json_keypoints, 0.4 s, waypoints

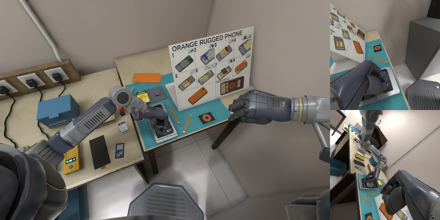R 350 -172 222, 23 40 -89, 11 90 43, 0, tips 21 44 80, 17 48 124, 6 43 74, -10 40 66, -22 39 60. L 370 50 32, -38 -19 -91, -52 85 4, 0, tips 15 -42 124, 16 -55 125, 6 -45 63, -10 -43 56, -22 -42 51. Base. Head 6 56. Camera 103 7 603, 55 6 -83, 11 -99 0
{"right": {"points": [322.3, -219.9, 328.3, 348.4, -181.3, 217.2, 350.6, -163.4, 225.8], "thumb": [21.2, 44.1, 80.3], "index": [17.4, 47.5, 124.1], "middle": [5.8, 43.4, 74.1], "ring": [-10.2, 40.3, 66.0], "little": [-22.3, 38.7, 59.9]}, "left": {"points": [415.7, 72.6, 140.8, 364.8, 58.6, 32.6, 375.3, 41.5, 31.8], "thumb": [14.9, -41.9, 123.5], "index": [16.3, -55.0, 124.6], "middle": [6.4, -45.3, 62.8], "ring": [-9.9, -43.0, 56.0], "little": [-21.7, -41.5, 51.3]}, "base": [0.0, 0.0, 0.000], "head": [0.106, 0.979]}

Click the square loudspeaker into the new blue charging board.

{"right": {"points": [322.0, -219.8, 328.7, 348.1, -181.2, 217.6, 350.3, -163.2, 226.2], "thumb": [21.2, 43.9, 80.7], "index": [17.4, 47.6, 124.1], "middle": [5.8, 42.9, 74.6], "little": [-22.3, 38.7, 59.8]}, "left": {"points": [418.3, 72.3, 141.0, 366.7, 60.0, 32.8, 376.6, 42.7, 32.0], "thumb": [16.0, -49.5, 120.6], "index": [17.5, -47.0, 122.1], "middle": [6.4, -45.2, 63.4], "ring": [-10.0, -43.2, 55.6], "little": [-21.4, -41.5, 51.3]}, "base": [0.7, -0.1, -0.001], "head": [0.103, 0.977]}
